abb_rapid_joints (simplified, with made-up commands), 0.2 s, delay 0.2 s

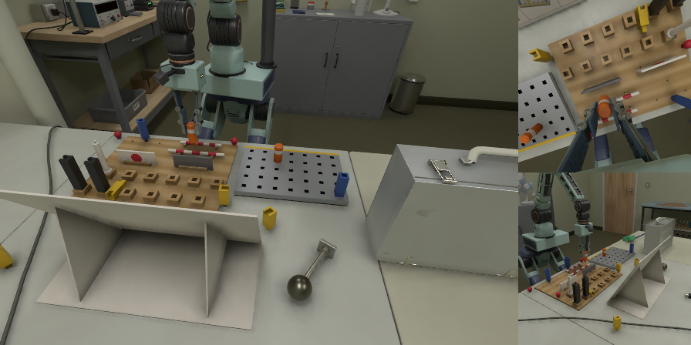R joints -8 17 -3 120 1 42 0, 433 35 142, 1 0 -100, 7 -100 0, 26. Torso joints 278. Base. Camera 1054 395 533, -76 -18 -63, -26 97 3
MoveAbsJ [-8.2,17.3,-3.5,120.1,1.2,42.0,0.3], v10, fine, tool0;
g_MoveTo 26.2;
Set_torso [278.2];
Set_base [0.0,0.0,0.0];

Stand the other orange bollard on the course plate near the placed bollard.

MoveAbsJ [-18.6,18.7,0.2,118.2,0.1,42.5,12.9], v300, fine, tool0;
g_MoveTo 16.1;
